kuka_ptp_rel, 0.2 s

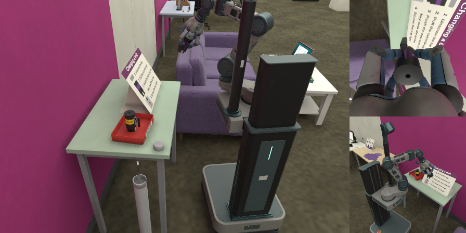R joints -52 4 -36 120 -5 65 14, 346 354 371, 32 40 -86, 69 52 50, 48, tips 0 -33 156, 34 0 157, 0 33 156, -33 0 157. Torso joints 586. Base. Camera -1089 562 833, 82 -8 -56, -10 -99 0

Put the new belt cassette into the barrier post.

PTP_REL {A1 0.15, A2 -0.07, A3 0.01, A4 0.06, A5 -0.11, A6 -0.07, A7 0.04}
GRIP(32.8)
SET_base({forward -62.6, left 3.1, turn_left -6.16})
